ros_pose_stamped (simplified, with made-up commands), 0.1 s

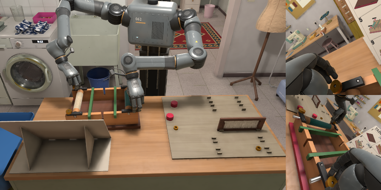R 495 -340 129, 2 3 -100, 56 83 3, 25, tips 17 25 124, 25 66 125, 6 68 125, -13 41 58. L 601 16 127, 3 2 -100, -83 -56 -4, 33, tips 16 -22 123, 26 -72 125, 6 -72 124, -13 -40 66. Base. Camera 1439 229 839, -79 -16 -60, -21 98 1
right_pose: {position: {x: 0.4955, y: -0.3398, z: 0.1290}, orientation: {x: 0.294, y: 0.956, z: 0.017, w: 0.005}}
right_gripper: {position: 0.0254}
right_thumb: {thumb_x: 0.0169, thumb_y: 0.0254, thumb_z: 0.1236}
right_index: {index_x: 0.0253, index_y: 0.0663, index_z: 0.1247}
right_middle: {middle_x: 0.0056, middle_y: 0.0684, middle_z: 0.1249}
right_ring: {ring_x: -0.0133, ring_y: 0.0408, ring_z: 0.0583}
left_pose: {position: {x: 0.6014, y: 0.0159, z: 0.1269}, orientation: {x: -0.882, y: 0.471, z: -0.008, w: 0.018}}
left_gripper: {position: 0.0333}
left_thumb: {thumb_x: 0.0164, thumb_y: -0.0221, thumb_z: 0.1233}
left_index: {index_x: 0.0258, index_y: -0.0719, index_z: 0.1249}
left_middle: {middle_x: 0.0056, middle_y: -0.0719, middle_z: 0.1245}
left_ring: {ring_x: -0.0131, ring_y: -0.0404, ring_z: 0.0663}
base: {forward: 0.0000, left: 0.0000, turn_left: 0.000}

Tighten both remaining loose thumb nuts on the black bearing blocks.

right_pose: {position: {x: 0.4967, y: -0.3402, z: 0.1288}, orientation: {x: 0.102, y: 0.995, z: 0.021, w: -0.001}}
right_gripper: {position: 0.0345}
right_thumb: {thumb_x: 0.0169, thumb_y: 0.0209, thumb_z: 0.1236}
right_index: {index_x: 0.0262, index_y: 0.0715, index_z: 0.1247}
right_middle: {middle_x: 0.0056, middle_y: 0.0727, middle_z: 0.1248}
right_ring: {ring_x: -0.0133, ring_y: 0.0398, ring_z: 0.0633}
left_pose: {position: {x: 0.6019, y: 0.0158, z: 0.1266}, orientation: {x: -0.882, y: 0.471, z: -0.008, w: 0.018}}
left_gripper: {position: 0.0334}
left_thumb: {thumb_x: 0.0165, thumb_y: -0.0222, thumb_z: 0.1233}
left_index: {index_x: 0.0253, index_y: -0.0720, index_z: 0.1249}
left_middle: {middle_x: 0.0056, middle_y: -0.0724, middle_z: 0.1248}
left_ring: {ring_x: -0.0132, ring_y: -0.0404, ring_z: 0.0664}
